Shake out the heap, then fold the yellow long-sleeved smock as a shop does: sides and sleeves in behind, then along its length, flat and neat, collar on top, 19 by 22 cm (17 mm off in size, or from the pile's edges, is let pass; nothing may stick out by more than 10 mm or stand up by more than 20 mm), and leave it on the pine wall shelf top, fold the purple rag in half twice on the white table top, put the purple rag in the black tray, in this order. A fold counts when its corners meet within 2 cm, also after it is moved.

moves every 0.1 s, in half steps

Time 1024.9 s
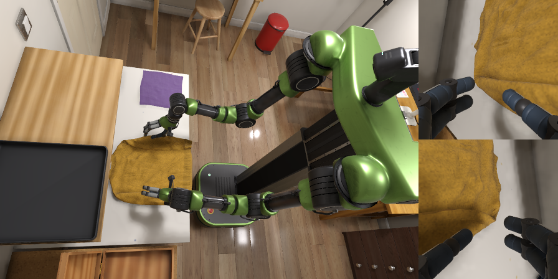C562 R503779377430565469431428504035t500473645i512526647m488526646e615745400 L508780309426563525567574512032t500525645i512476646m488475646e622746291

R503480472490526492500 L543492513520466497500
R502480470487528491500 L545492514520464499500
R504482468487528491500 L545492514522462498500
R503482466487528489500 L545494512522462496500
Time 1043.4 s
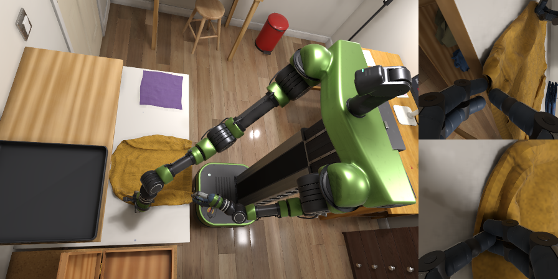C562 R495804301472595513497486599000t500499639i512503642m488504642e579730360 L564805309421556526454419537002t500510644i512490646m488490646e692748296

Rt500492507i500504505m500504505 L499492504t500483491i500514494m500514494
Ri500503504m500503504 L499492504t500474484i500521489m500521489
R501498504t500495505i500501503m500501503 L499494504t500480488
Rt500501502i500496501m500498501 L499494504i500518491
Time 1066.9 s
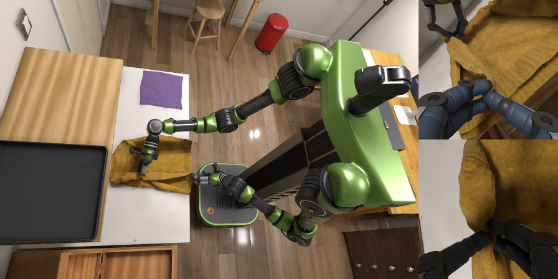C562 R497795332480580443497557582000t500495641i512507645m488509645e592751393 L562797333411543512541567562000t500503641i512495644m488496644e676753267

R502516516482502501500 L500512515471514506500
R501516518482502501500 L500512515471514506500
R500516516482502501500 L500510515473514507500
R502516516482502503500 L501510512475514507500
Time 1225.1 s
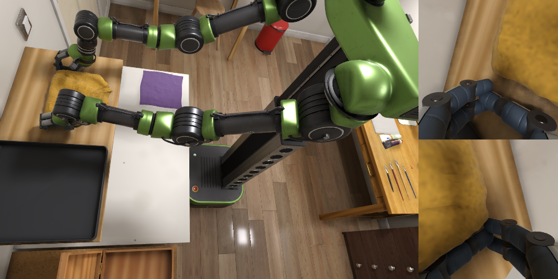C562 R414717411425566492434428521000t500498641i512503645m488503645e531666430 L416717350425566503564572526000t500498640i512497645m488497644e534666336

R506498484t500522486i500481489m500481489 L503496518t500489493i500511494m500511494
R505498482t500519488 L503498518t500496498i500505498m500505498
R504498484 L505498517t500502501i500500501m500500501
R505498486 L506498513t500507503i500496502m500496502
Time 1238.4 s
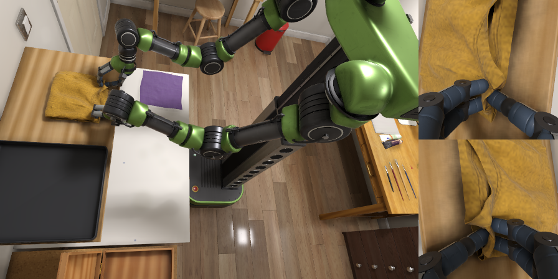C562 R454718400438571467425434502000t500493642i512510645m488510645e558693431 L456718365436571529575566507000t500507642i512492644m488491644e561693336

R506502500t500515492i500486494m500487494 L506502500t500486493i500512495
R506502500t500515492m500486494 L506502500i500511495
Lt500488494i500510496m500511495
Lt500489495i500509496m500510496
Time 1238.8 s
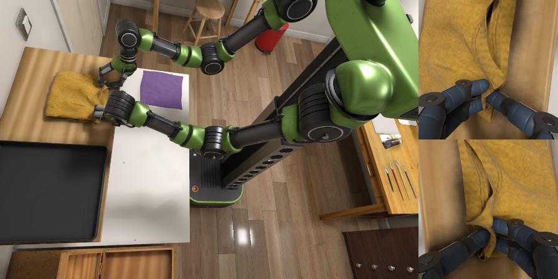C562 R455718400438571467425434502000t500493642i512510645m488509645e559693432 L457718365436571529575566507000t500506642i512493644m488491645e562693336

Lt500490496i500508497m500509496
R502500499t500519489i500482492m500483492 Lt500483491i500514494m500515493
Rt500520488i500481491m500482491 Lt500479488i500517492m500519491
Lt500479487i500518491
hold
Rt500519489 Lm500520490
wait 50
R504498501
R506498500499500502500 L506498500501500502500
R510498499 L508498500501500504500
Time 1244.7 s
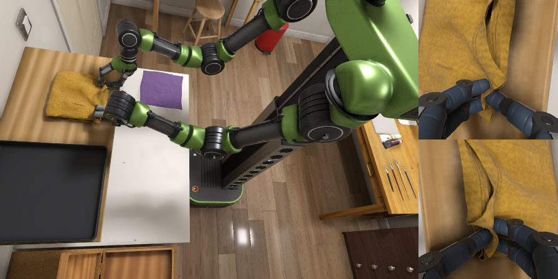C562 R455718400437570466425434502000t500495641i512510645m488509644e559693432 L457718365435570529575566507000t500505642i512493644m488492645e562693336

R513496501499500504500 L513496501502502506500
R513496501499500504500
R510496499499500504500 L510496499501502504500
hold
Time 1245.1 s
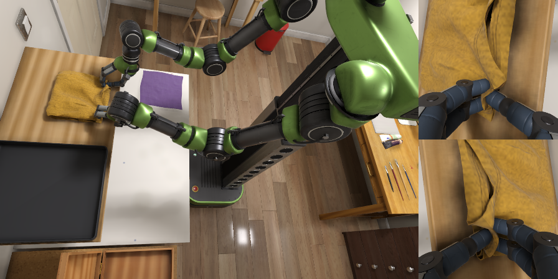C562 R457718400436569466426432503000t500495641i512510645m488509644e561694432 L459718365434569530573568507000t500505642i512494644m488492645e564695336

L504498499501500502500
hold
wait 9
R501496502t500518490i500482491m500483492 L502498499t500480488i500516491m500518491
R498494501t500509496i500489495m500490496 L500496500t500489494i500509495m500511495
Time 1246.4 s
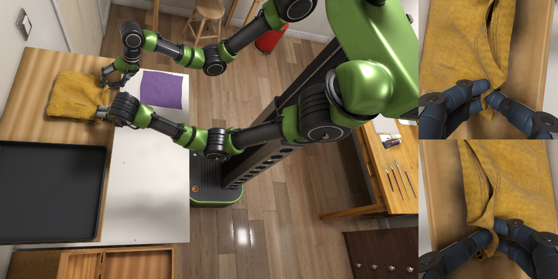C562 R457718400435568466427432503000t500495641i512510645m488509644e561695432 L458718365433568530573568507000t500505642i512494644m488492645e565695336

R496494501t500494502i500502500m500503500 L498494501t500504501i500496500m500498500
R496494501t500487504i500507501m500508502 L496492499t500511503i500491502m500493501
R496494501t500481504i500513501m500514502 L496492499t500518504i500485503m500487502
R496492499t500487504i500508502m500509502 L496492499t500513503i500491502m500492501
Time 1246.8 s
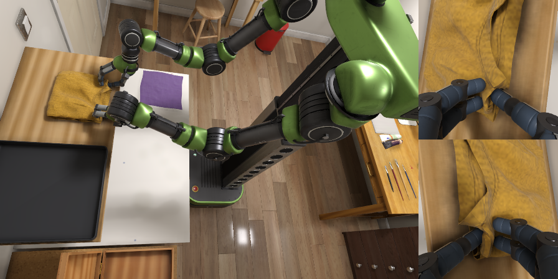C562 R456717400435568466427432503014t500484644i512516646m488515646e560694432 L458717365433568530573568507012t500515644i512486646m488486646e564694336

R498492499t500488502i500509501m500510501 L496492499t500511501i500490501m500490501
R498494499t500491501i500504500m500504500 L496492499t500504500i500496500m500496500
R498496499t500487501i500506500m500506500 L496492499t500509500i500493500m500492500
R496496499i500503500m500503500 L496492499t500506500i500496500m500496500
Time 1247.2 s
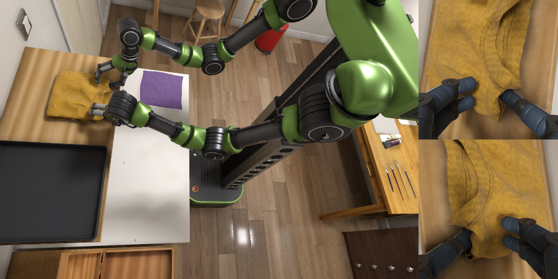C562 R455716400435568466427432503030t500476645i512524647m488524647e559693432 L457716365433568530573568507030t500524645i512477647m488477647e562693336

R496496501t500485500i500506500m500506500 L494492500t500511500i500493500m500493500
R498498501t500486500 L496494499t500510500
R504500501501498502500t500487500 L500496500t500509500
R510502499t500489501 L508498500499500502500t500507500
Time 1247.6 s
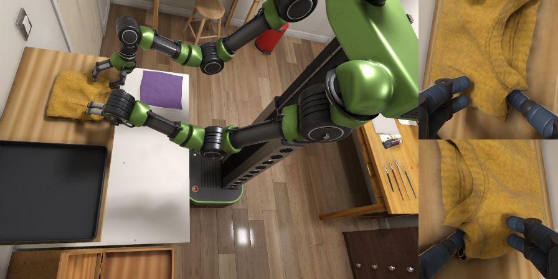C562 R454714400435568466427432503043t500469644i512529647m488529647e558693432 L455715365433568530573568507044t500531645i512471647m488471647e561693336

R519502501500498506500 L516500500500502506500
R525502501498498509500 L525500501501502510500t500505501
R532500502497498511500 L529498500501502512500
R534500501497496511500 L534498501501502512500
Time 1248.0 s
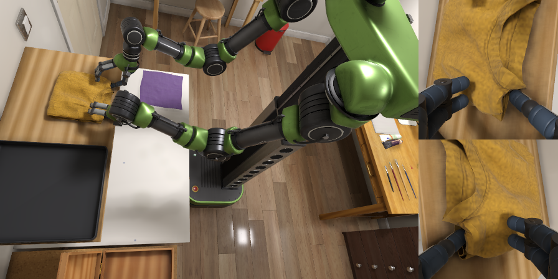C562 R456714400433565465430428502045t500467645i512530647m488530647e562695432 L458714365430565531570571507045t500533645i512470647m488470647e565695335

R534500501499496511500t500492502 L534498501501504512500t500504501
R534500501499496511500t500493502 L534498501501504512500t500503501
R532500502499498513500t500494502 L531498500501504512500t500502501
R532498502497498513500t500495501 L531496500501502512500t500501501
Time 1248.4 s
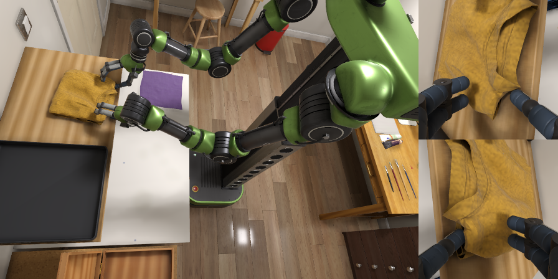C562 R461713400429560463435424502046t500466646i512530647m488530647e569699433 L463714365427560533565576506047t500534646i512470647m488470647e572699335

R534498501497498513500t500496501 L531496500501502512500
R534496501497496513500 L532494502502502514500t500500501
R534496501499496513500t500497500 L532492502502504514500t500499500
R532496502499496511500t500498500 L530492502501504512500t500497499
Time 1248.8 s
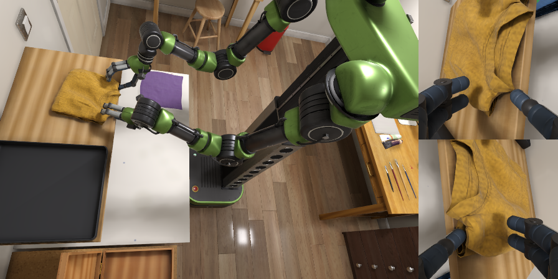C562 R466713401426554461441420502047t500465647i512530647m488530647e576702435 L467713365423554534559580506047t500534647i512470647m488470647e579702334

R525496499498498509500t500500499 L525494501501502510500
R516496500498498507500t500502499 L516496500
R510496499t500505499 L510498499
L506498500501500502500
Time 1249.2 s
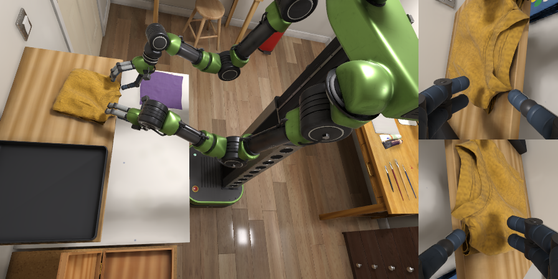C562 R469712401424550459444417502046t500466646i512530647m488530647e580703435 L471712365421551535556583506044t500531645i512470647m488470647e583703333

R502498501501500502500
hold
L502498499
R504498499
hold
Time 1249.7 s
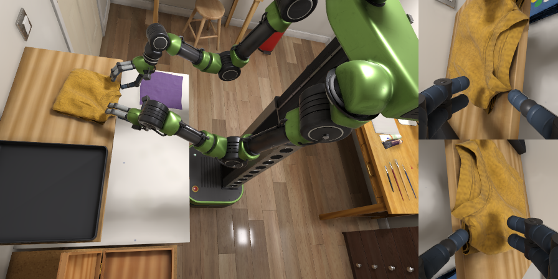C562 R469712401423550459445417502044t500468645i512530647m488530647e581703435 L471712365421550535555583506044t500531645i512470647m488470647e584703333

hold
R503500497
hold
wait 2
R502498499502496499500
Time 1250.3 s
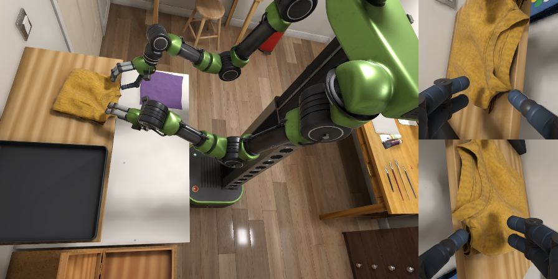C562 R469712400423550459445417502044t500468645i512530647m488530647e581703435 L471712365421550535555583506044t500531645i512470647m488470647e584703333

R504500499504490501500
R504500499506480500500
R505502496511470501500
R505502495513462501500
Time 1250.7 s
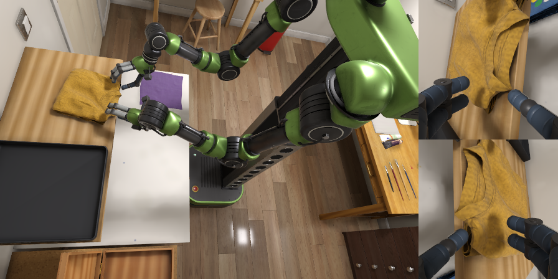C562 R469712400427551454445417494044t500468645i512530647m488530647e579703435 L471712365421550535555583506044t500531645i512470647m488470647e584703333

R505502495515458502500
R505500495515458502500
R507502494515458502500
R507502494515458502500
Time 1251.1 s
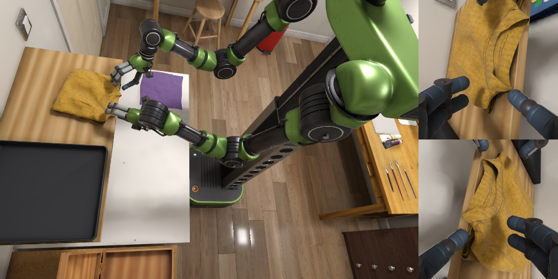C562 R470713399439555443450418474044t500468645i512530647m488530647e575701435 L470712365421550535555583506044t500531645i512470647m488470647e584703333

R507502494515460502500
R507502494515460502500
R504502493515458502500
R504502493515458502500
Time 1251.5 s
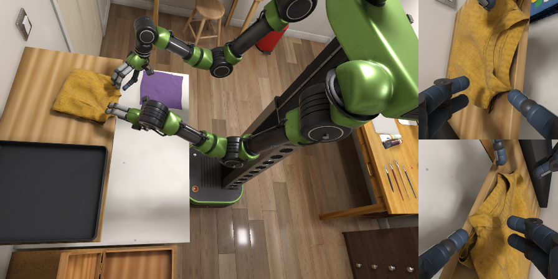C562 R471714397453560435459420456044t500468645i512530647m488530647e570699435 L471712365421550535555583506044t500531645i512470647m488470647e584703333

R504502493515458502500
R506500492515460502500
R506500492515460502500
R506500492515458502500
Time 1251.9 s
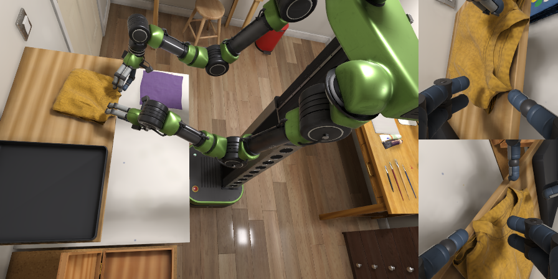C562 R472714396469565431472424441044t500468645i512530647m488530647e565697434 L470712365421550535555583506044t500531645i512470647m488470647e584703333

R506502492515460500500
R505500495513468501500
R503500497509476502500
R499500498
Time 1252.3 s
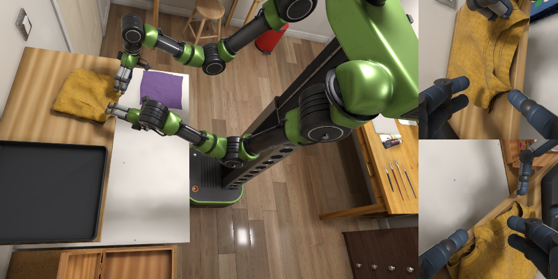C562 R473715395482570431485429432044t500468645i512530647m488530647e560694433 L470712365421550535555583506044t500531645i512470647m488470647e584703333

R498500499
R494498500
R490498501
R487498499
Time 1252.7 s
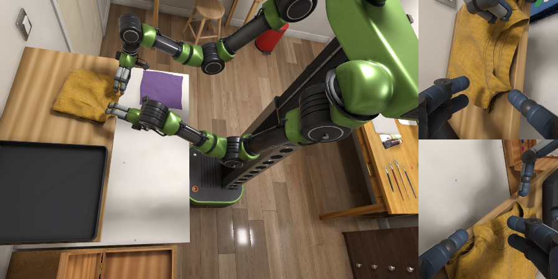C562 R472715395484570431488429431044t500468645i512530647m488530647e559693432 L471712365421550535555583506044t500531645i512470647m488470647e584703333

R485498500
R485498500
R488500501
R488498501
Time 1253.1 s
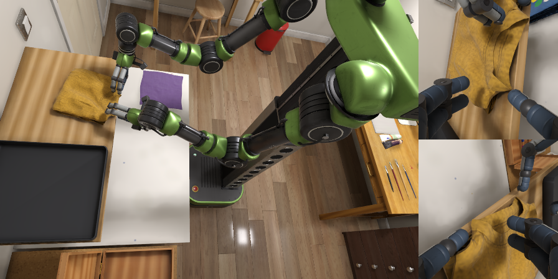C562 R469715395484570431487429431044t500469645i512530647m488530647e557692432 L471712365421550535555583506044t500531645i512470647m488470647e584703333

R484498500
R477498500
R473498501501500502500t500501500
R471500502
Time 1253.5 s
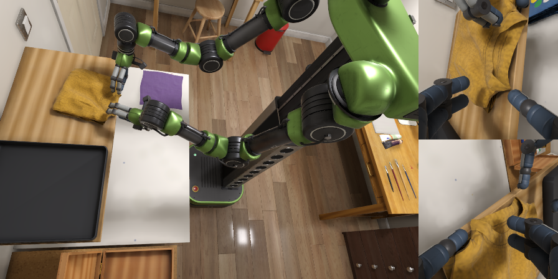C562 R469715395486571431486429431044t500468645i512530647m488530647e555690432 L472712365421550535555583506044t500531645i512470647m488470647e584703333

R469500502
hold
hold
Rt500502501
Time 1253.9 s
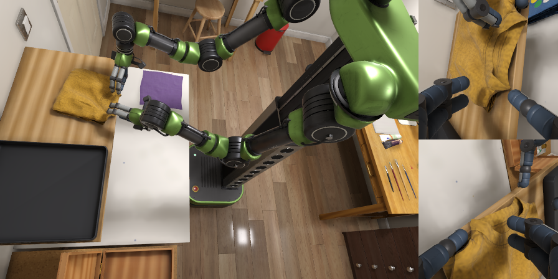C562 R469715395487571431484430430044t500468645i512530647m488530647e553689432 L472711365421550535555583506044t500531645i512470647m488470647e584703333

hold
Rt500503501
Rt500503500
hold
R473500501
R477500500
R484500500
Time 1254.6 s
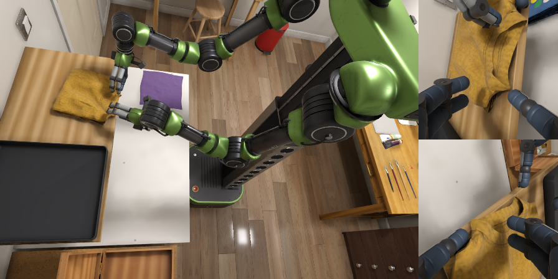C562 R469715395487571431484430430044t500468646i512530647m488530647e553689432 L472711365421550535555583506044t500531645i512470647m488470647e584703333

R490500501t500503499
R499498502
R507498502
R511496501
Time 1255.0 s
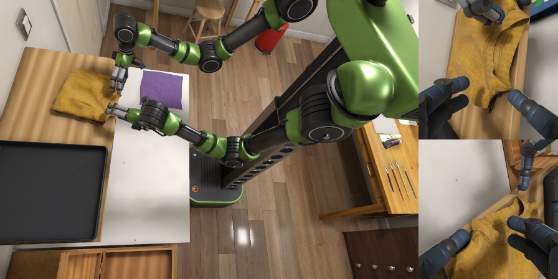C562 R469715395485571431485430431043t500469645i512530647m488530647e555691432 L470712365421550535555583506044t500531645i512470647m488470647e583703333

R515496500
R516496500
R515496500t500500501
Rt500499500
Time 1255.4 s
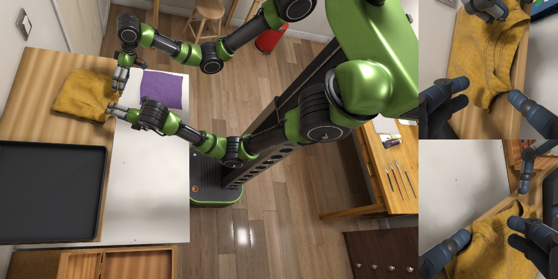C562 R471715395484571431487429431042t500471645i512530647m488530647e558693432 L470712365421550535555583506044t500531645i512470647m488470647e584703333

Rt500498500
hold
hold
hold
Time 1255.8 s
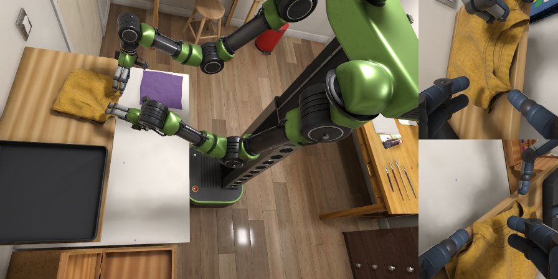C562 R471715395484571431487429431043t500469645i512530647m488530647e558693432 L471712365421550535555583506044t500531645i512470647m488470647e584703333

hold
R502498501
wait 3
R500496500
R498494501
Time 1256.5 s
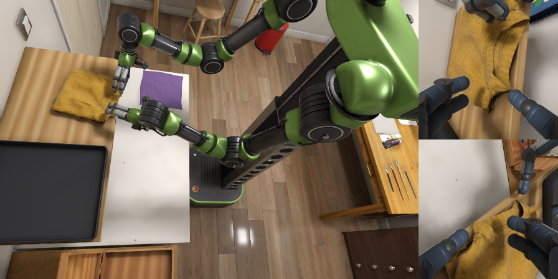C562 R471715395484571431487429431043t500469645i512530647m488530647e558693432 L471712365421550535555583506044t500531645i512470647m488470647e584703333

R498494501
R496494501
R494494500
R492496500
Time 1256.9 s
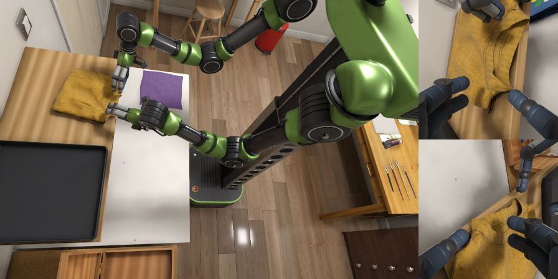C562 R470714395484571431487429431043t500469645i512530647m488530647e557692432 L471712365421550535555583506044t500531645i512470647m488470647e584703333

R489498499
R489498499
R489500499
R492500500
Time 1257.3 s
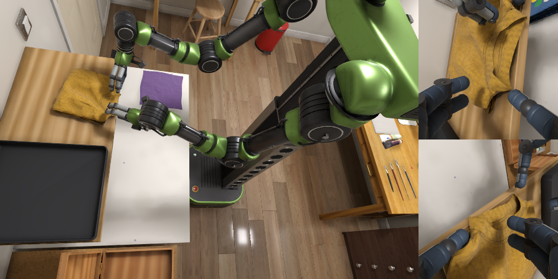C562 R468714395484571431487429431043t500469645i512530647m488530647e555691432 L471712365421550535555583506044t500531645i512470647m488470647e584703333

R494502500
R496500501
R498500501
hold
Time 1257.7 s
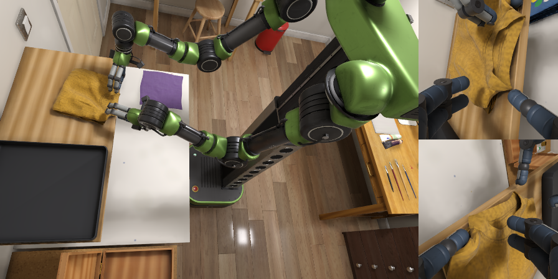C562 R467714395484571431487429431043t500469645i512530647m488530647e555690432 L471712365421550535555583506044t500531645i512470647m488470647e584703333

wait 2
R500500500t500500501
R498500499
R494500500
R492500500t500499500
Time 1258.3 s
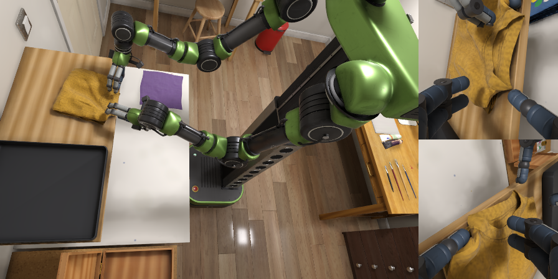C562 R466714395484571431487429431042t500470646i512530647m488530647e554690432 L471712365421550535555583506044t500531645i512470647m488470647e584703333

R489500499
R489500499
R489500499t500498500
hold
